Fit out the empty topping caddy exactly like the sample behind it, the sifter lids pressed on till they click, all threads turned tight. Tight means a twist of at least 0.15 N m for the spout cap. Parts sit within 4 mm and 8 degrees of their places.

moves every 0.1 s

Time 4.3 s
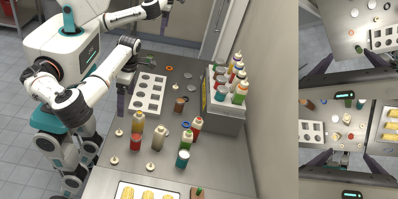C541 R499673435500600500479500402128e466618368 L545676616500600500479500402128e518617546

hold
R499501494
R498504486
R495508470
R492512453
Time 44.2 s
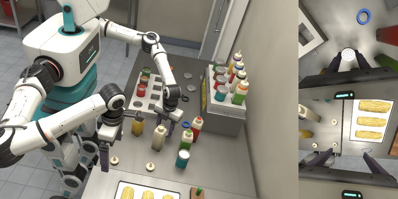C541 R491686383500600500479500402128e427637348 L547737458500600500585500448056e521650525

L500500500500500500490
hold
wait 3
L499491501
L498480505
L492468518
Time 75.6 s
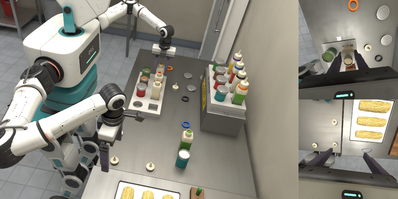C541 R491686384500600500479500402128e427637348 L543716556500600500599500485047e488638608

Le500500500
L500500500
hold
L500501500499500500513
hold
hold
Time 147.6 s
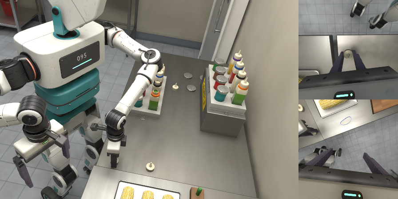C541 R442686364500600500440500420128e370637358 L491737410500600500501500600036e522643473

L500501501500500500464
hold
L500501500
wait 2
L501492502
L504483507500498500500
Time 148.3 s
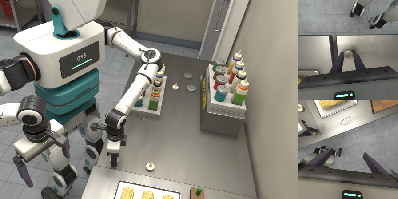C541 R442686364500600500440500420128e370637358 L491736410500600500501500600036e522642474

L512474522500493500500
L520469538500488500500
L526470548500484500500
L527473552501481501500e526473551
L528474554502479501500
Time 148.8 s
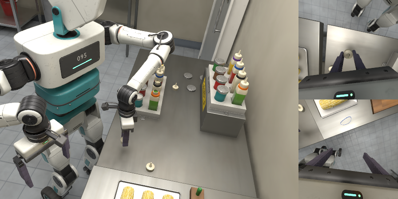C541 R442686364500600500441500420128e370637358 L500722428501600498481502598036e535629494

L528474554502477500500
L528474554502476500500
L528475554501475500500
L529475555501475500500
L529474555502476501500
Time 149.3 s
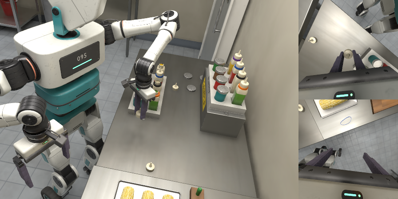C541 R442686364500600500440500420128e370637358 L516706460501600499437502578036e541621530

L528474554502477501500e491497566
L528475554501479500500e485500564
L527478552501482500500e483509560
L525482547502486500500
L518494534502491500500
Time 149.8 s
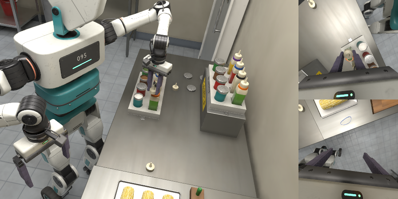C541 R442686364500600500440500420128e370637358 L531694488500600499414500551036e532624564

L510504519
L504507509501498500500
L502506503501499500500
hold
hold
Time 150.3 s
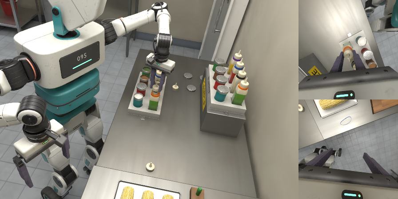C541 R442686364500600500440500420128e370637358 L533696494500600501412499547036e531628568

hold
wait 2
L500503499500500499500
L501506499
L501508500
L500509500499500500500
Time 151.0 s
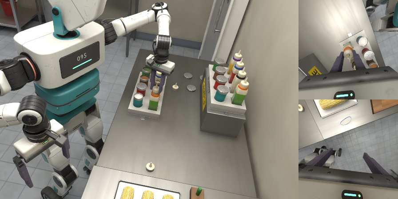C541 R442686364500600500440500420128e370637358 L534698493501600501412500547036e531628568

L500509500
L500507500
L500504500
hold
hold
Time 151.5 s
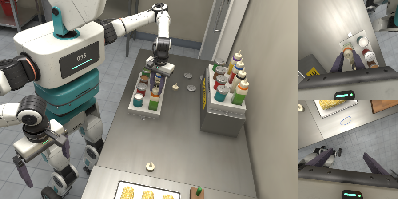C541 R442686364500600500440500420128e370637358 L533701493501600500412500547036e531629568

L500503500500516500500
L500503500500533500500
L500503500500546500500e500500500
L500503500500554500500
L500503499500558500500
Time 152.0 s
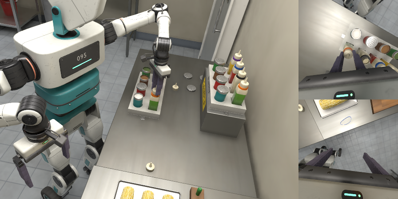C541 R442686364500600500440500420128e370637358 L534701493500600500467500595036e531629568

L500502499500558500500
L500502500499558500500e499502500
L500502500499559500500
L500501499499559500500
L500501499500558500500e500500501
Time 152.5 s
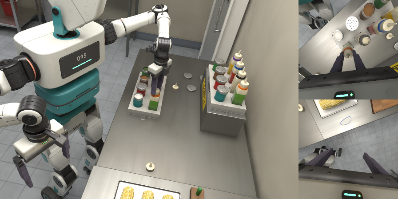C541 R442686364500600500440500420128e370637358 L534701493500600500570500572036e532631568

L500501499500558500500
L500501499499558500500
L500501499499558500500
L500501499500558500500e501500499
L499500499500558500500
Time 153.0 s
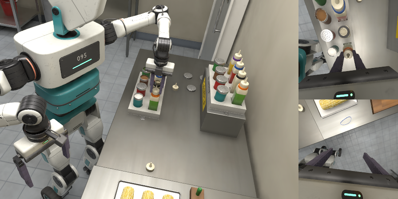C541 R442686364500600500440500420128e370637358 L533701493500600500596500470036e532631568

L499501499500558500500
L500501500500558501500
L500501500500558501500e500500500
L499501500500558500500
L499501500500558500500
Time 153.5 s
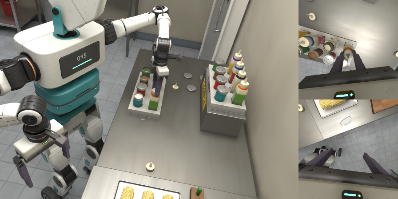C541 R442686364500600500440500420128e370637358 L533701493500600501517501401036e532632568

L500501500500558500500e500500500
L500501500500557500500
L500501500500557500500
L500501500500557500500
L500501500500550500500
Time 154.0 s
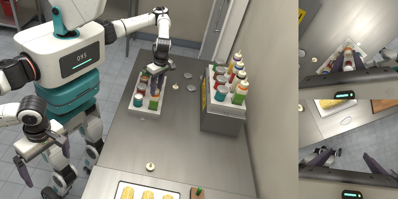C541 R442686364500600500440500420128e370637358 L533701493500600501421501438036e532633568

L500500500500539500500e499498501
L500500500500522500500
hold
L500500500500501500500
hold
L500500500500500500511
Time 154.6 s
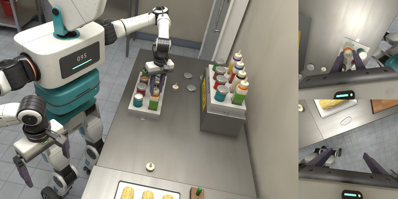C541 R442686364500600500440500420128e370637358 L533701493500600501407501462036e532633568

hold
hold
hold
hold
hold
L500500499499485500500
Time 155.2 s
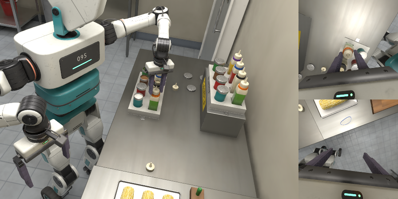C541 R442686364500600500440500420128e370637358 L533701493500600501408501460047e532633568

L500500499499469500500
L500500500500458501500
L500500500500451501500
L500500500500447500500e499496501
L500500500500446499500
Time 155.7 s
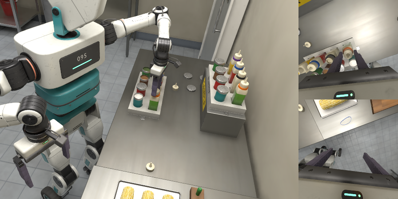C541 R442686364500600500440500420128e370637358 L533701493500600500473500404047e532633568

L500500500500447499500
L500500500500447500500
L501500500500446500500
L500500500500446500500e500497499
L500500500499447500500
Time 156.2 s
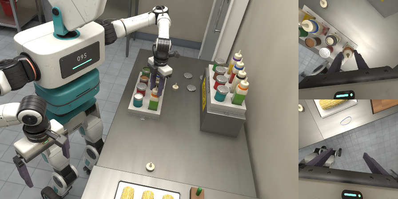C541 R442686364500600500440500420128e370637358 L533701493500600500568500426047e532632568

L500500500499447500500
L500501500500447500500e500497500
L500500500500447500500
L500500500500446500500
L500500500500446500500
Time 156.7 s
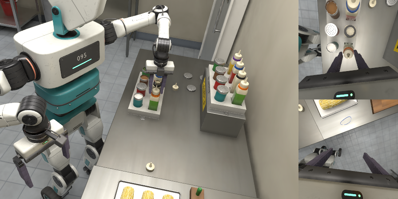C541 R442686364500600500440500420128e370637358 L533701493500600500598500519047e532631568

L500500500500447500500e499496501
L500500500500448500500
L500500500500454500500
L500500500500464500460
L500500500500478500460
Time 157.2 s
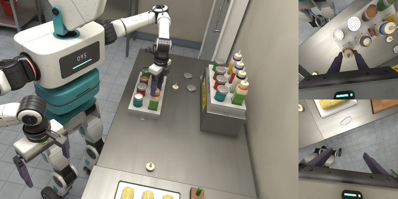C541 R442686364500600500440500420128e370637358 L533701493500600500553500585047e532631568

L500500500500490500460
hold
L500500500500499500500
hold
hold
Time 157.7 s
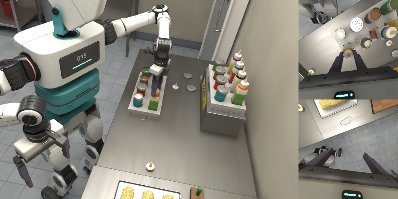C541 R442686364500600500440500420128e370637358 L533701493500600500548500588041e532631568

L500500500500500500460
hold
hold
L500500500500515500500
L500501500500531500500
L500501500500543500500e500499499
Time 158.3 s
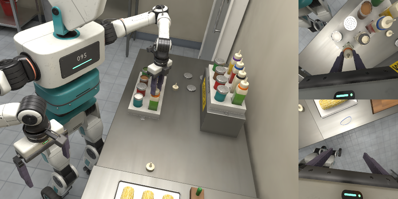C541 R442686364500600500440500420128e370637358 L533701493500600500572500569036e532631568

L500501500500550500500
L500501499500553500500
L500501500500554500500e500501500
L500501500500554500500
L500501499499554500500
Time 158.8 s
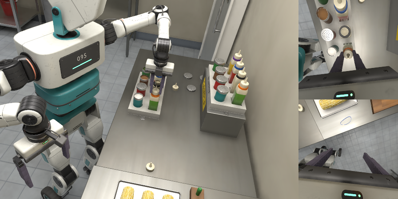C541 R442686364500600500440500420128e370637358 L533701493500600501597500475036e532631568

L500501499500554500500e500500502
L500501500500554500500
L500501499500554500500
L500501499500554500500
L500501500499554500500e499502501
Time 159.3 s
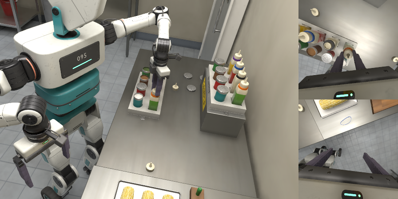C541 R442686364500600500440500420128e370637358 L533702493500600501529500404036e532632568

L500501500499554500500
L500501499500554500500
L500501499500554500500e500500500
L500501499499554500500
L500501499499553500500
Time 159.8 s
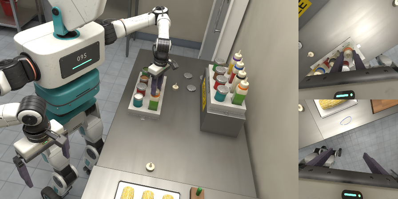C541 R442686364500600500440500420128e370637358 L533702493500600500433500426036e532633568

L500501499500546500500
L500501499500537500500
L500501499499521500500e499498501
L500501500499507500500
hold
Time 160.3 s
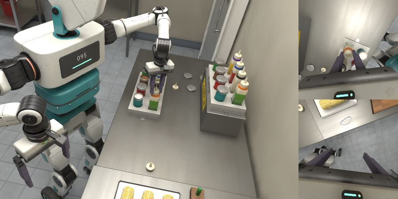C541 R442686364500600500440500420128e370637358 L533702493500600500407500463036e532633568

hold
L500500499500499500511
hold
hold
hold
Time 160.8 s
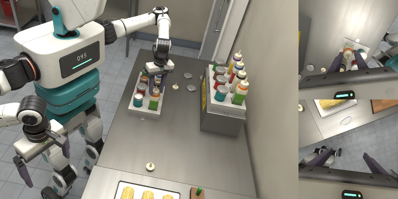C541 R442686364500600500440500420128e370637358 L534702493500600500408500462047e532633568

hold
hold
L499500501500486500500
L499500501500470500500
L500500501500458500500
L500500500500450500500
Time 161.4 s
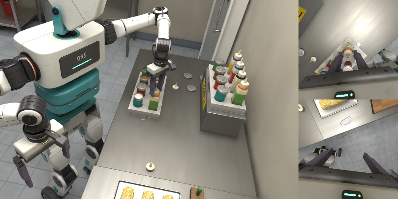C541 R442686364500600500440500420128e370637358 L533702493500600500437500423047e532633568

L500500500500447500500e499496501
L500500500499447500500
L500500500499447500500
L500500500500446501500
L500500500500446501500
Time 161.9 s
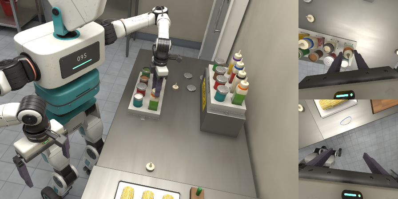C541 R442686364500600500440500420128e370637358 L533702493500600500533500406047e532633568

L500500500500447500500e500497499
L500500500500447500500
L500500500500447500500
L500500500500446500500e499496501
L500500500500446500500
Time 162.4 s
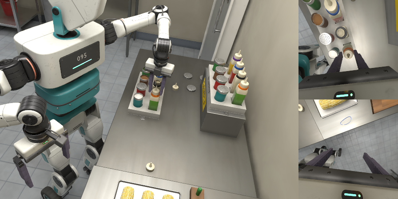C541 R442686364500600500440500420128e370637358 L533702493500600500598500478047e532632568

L500500500500447500500
L500500500500447500500
L501500500500446499500
L500500500500448499500e499496501
L500500500500455500500
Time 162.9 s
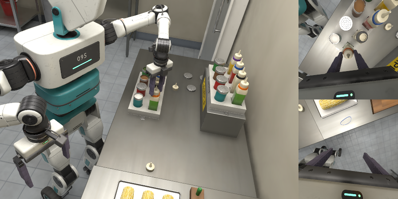C541 R442686364500600500440500420128e370637358 L533702493500600500572500570047e532631568

L500500500500464500460
L500500500500477500460
L500500500500490500460
L500500500500497500500
L500500500500499500460
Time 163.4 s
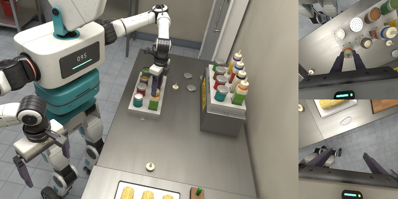C541 R442686364500600500440500420128e370637358 L533702493500600500548500588036e532631568

hold
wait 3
L500500500500515500500
L500501500500531500500
L500501500500543500500
L500501500500550500500e500499500
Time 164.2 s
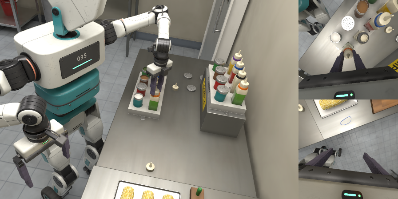C541 R442686364500600500440500420128e370637358 L533702493500600500579500562036e532632568

L501501500500553500500
L501501499500554500500
L500501499500554500500
L500501499500554500500e500500500
L500501499500554501500
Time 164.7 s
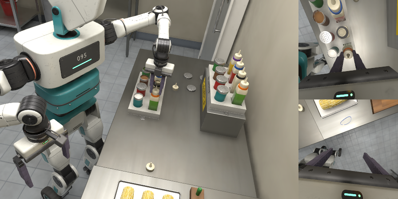C541 R442686364500600500440500420128e370637358 L534702493500600500597500475036e532632568

L500501499500554501500
L500501499500554500500
L500501499500554500500e500500501
L500501499500554500500
L500501499500554500500
